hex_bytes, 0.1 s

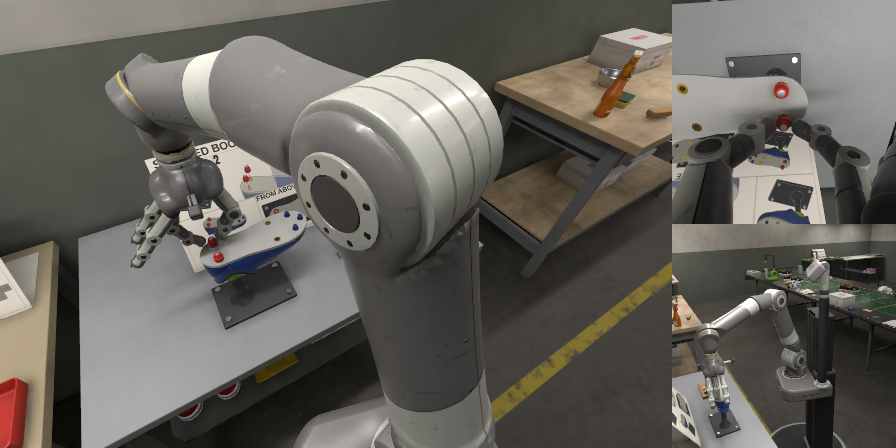R -251 470 427, -1 100 0, -92 -1 -40, 17, tips 0 -21 176, 30 125 157, 0 19 178, -30 125 157. Base. Head -14 46. Camera 693, 0 72 70, 100 0 0

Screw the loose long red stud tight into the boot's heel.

8008008008077F859EE36800800800800800800800800800800800800800800800800800
